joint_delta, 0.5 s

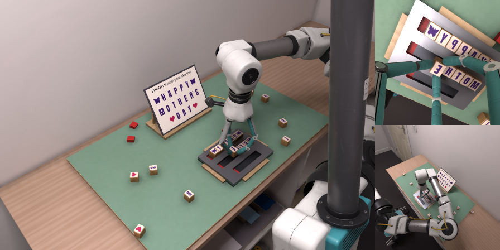R joints 134 50 -98 122 -68 94 -19, 430 -139 56, 0 -1 -100, 0 -100 1, 20, tips 0 -14 197, 16 7 199, -16 7 199. Torso joints 152. Base. Camera 17 447 780, 54 -52 -66, -69 -72 0

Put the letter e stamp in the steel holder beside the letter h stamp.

R485505494510482489503485t500504499i484496495m515496495 B500500500
